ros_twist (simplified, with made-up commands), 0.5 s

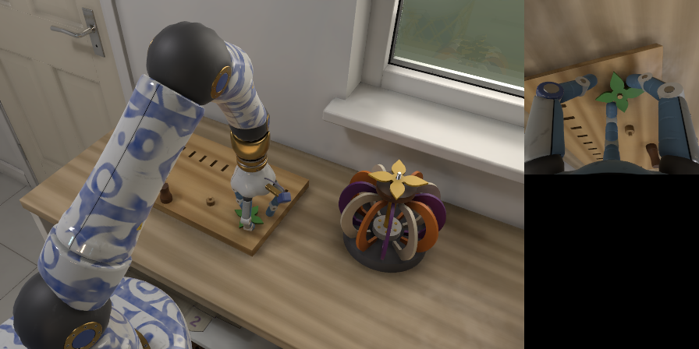R 507 7 42, 1 -1 -100, -70 72 -1, 46, tips 0 -31 146, 27 16 146, -27 15 147. Base. Camera -85 -388 816, 62 39 -68, 52 -86 -2

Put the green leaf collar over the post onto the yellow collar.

twist: {linear: {x: -0.002, y: 0.004, z: 0.000}, angular: {x: 0.00, y: 0.00, z: 0.00}}
gripper: {position: 0.033}
thumb: {thumb_x: 0.000, thumb_y: 0.015, thumb_z: 0.001}
index: {index_x: -0.009, index_y: -0.005, index_z: 0.001}
middle: {middle_x: 0.011, middle_y: -0.009, middle_z: 0.000}
cmd_vel: {linear: {x: 0.000, y: 0.000}, angular: {z: 0.000}}
